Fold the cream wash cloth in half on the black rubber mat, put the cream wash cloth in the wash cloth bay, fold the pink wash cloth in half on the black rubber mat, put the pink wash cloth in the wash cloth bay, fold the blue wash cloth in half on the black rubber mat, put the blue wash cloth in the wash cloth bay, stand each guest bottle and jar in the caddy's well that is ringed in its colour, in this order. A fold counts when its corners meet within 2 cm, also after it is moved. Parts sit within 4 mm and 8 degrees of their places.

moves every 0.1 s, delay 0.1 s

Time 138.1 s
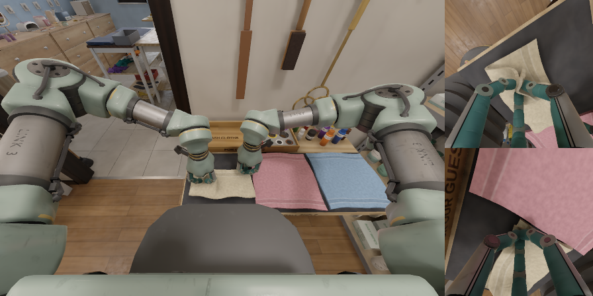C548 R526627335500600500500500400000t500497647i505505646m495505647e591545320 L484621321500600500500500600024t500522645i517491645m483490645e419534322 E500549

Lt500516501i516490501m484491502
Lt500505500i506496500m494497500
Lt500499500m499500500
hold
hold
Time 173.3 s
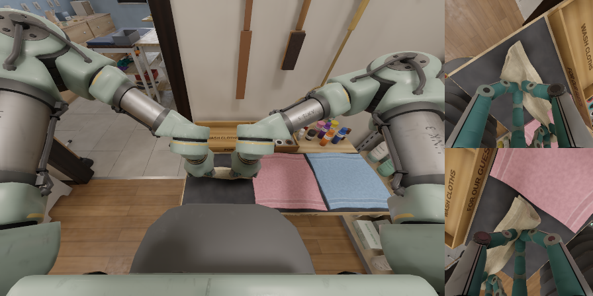C548 R519609326500596527500527404001t500489643i506506642m496505641e584530321 L484609326500596528500472596001t500512643i507496642m496496641e425516318 E500549

R499475527 L499474527
R499476528 L499476528
R499477530 L500477530
R500478531501500500500 L500478531
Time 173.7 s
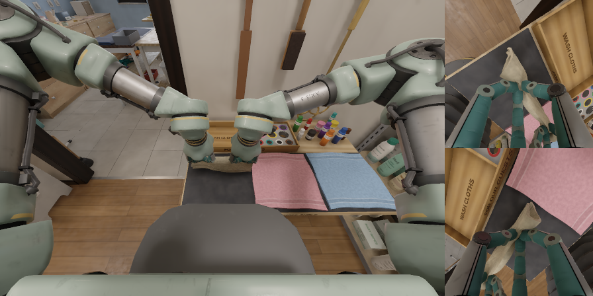C548 R518602335500596527500527404001t500489643i506506642m496505641e585525319 L484602335500596528500472596001t500512643i507496642m496496641e422511315 E500549

R500478532502500500500 L500479532501500500500
R500480533 L500480533502500500500
R500481534502500500500e496490498 L499481533
R500483534502500500500 L499483534502500500500
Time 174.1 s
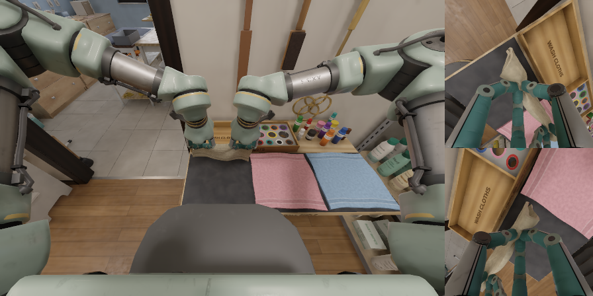C548 R518596345500596529500529404001t500489643i506506642m496505641e586522318 L484596345500596529500471596001t500512643i507496642m496496641e422509314 E500549

R500486534503500500500 L499486534502500500500
R500489534 L500489534503500500500
R500492533 L500492533
R500494533502500500500 L500494532
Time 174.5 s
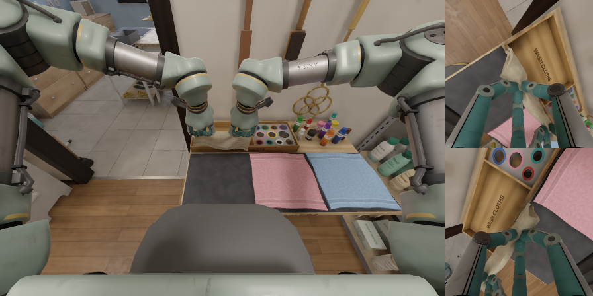C548 R518592356500595531500531405001t500489643i506506642m496505641e584521318 L484592356500595531500469595001t500512643i507496642m496496641e423510314 E500549

R500495531502500500500 L500496531502500500500
R500496531 L500496531
R500497529502500500500 L500496529502500500500
R500497528502500500500 L500496528
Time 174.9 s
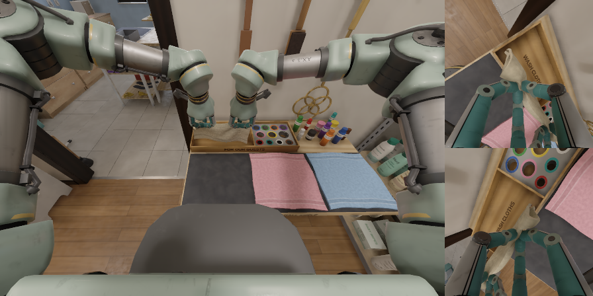C548 R518591366500595532500532405001t500489643i506506642m496505641e581522319 L484591366500595532500468595001t500512643i507496642m496496641e425512316 E500549

R500497526 L500497525502500500500
R500497524502500500500 L499498524
R500498522 L499498522
R500498519 L499498520i474515478
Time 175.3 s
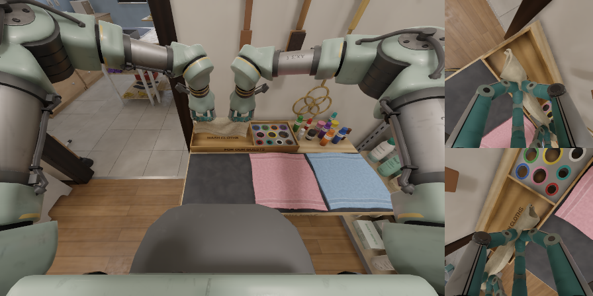C548 R518591375500594533500533406001t500489643i506506642m496505641e579523320 L484591375500594533500467594001t500512643i507496642m496496641e427514317 E500549

R500498517 L500498517501500500500
R500498514501500500500 L500499514
R500499509 L500499509
hold
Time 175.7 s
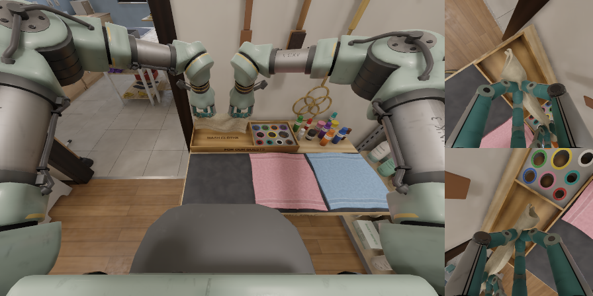C548 R518591380500594534500534406001t500489643i506506642m496505641e576524321 L484591380500594534500466594001t500512643i507496642m496496641e429516319 E500549

hold
L500498499
hold
hold
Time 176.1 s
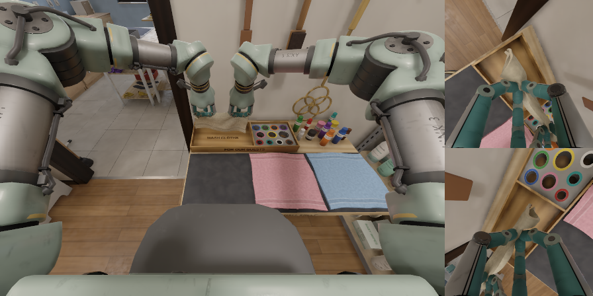C548 R518591380500594534501534406001t500489643i506506642m496505641e576524321 L484591380500594534500466594001t500512643i507496642m496496641e429516319 E500549

hold
hold
L500498498
hold
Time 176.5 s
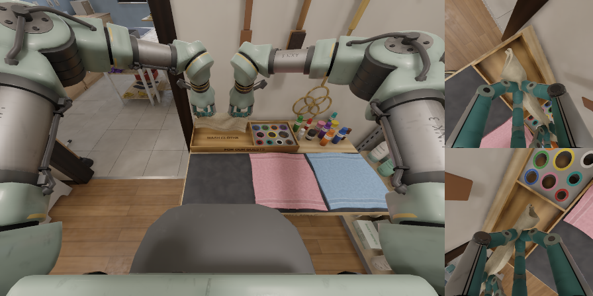C548 R518591380500594534501534406001t500489643i506506642m496505641e576524321 L484590380500594534500466594001t500512643i507496642m496496641e429516319 E500549

hold
hold
hold
hold
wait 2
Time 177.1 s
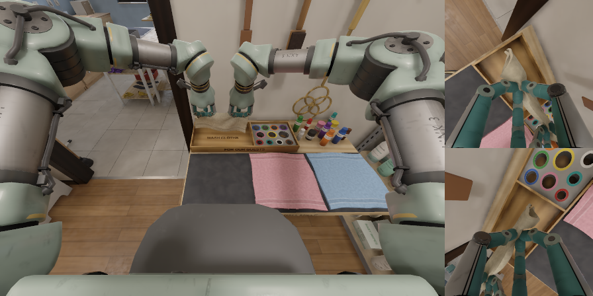C548 R518591380500594534500534406001t500489643i506506642m496505641e576524321 L484590380500594534500466594001t500512643i507496642m496496641e429516319 E500549

hold
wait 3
R500500500 L500500500
R501501502 L501501502
R502503504 L502503504
